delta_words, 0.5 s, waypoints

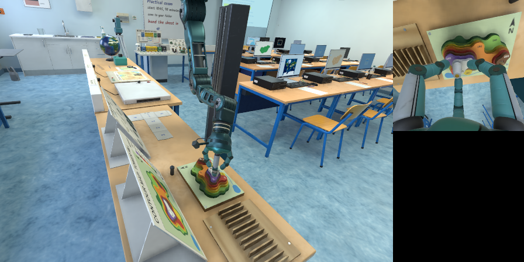R 107 483 585, 0 100 0, 20 0 98, 41, tips 0 -29 153, 25 14 152, -25 14 152. Base. Camera 1407, 3 49 87, 100 -7 0

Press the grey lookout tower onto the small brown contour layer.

R left 23 up 35 away 15 tipaway 1 cw 7 tipright 1 close 1t500502500i499499500m500500500
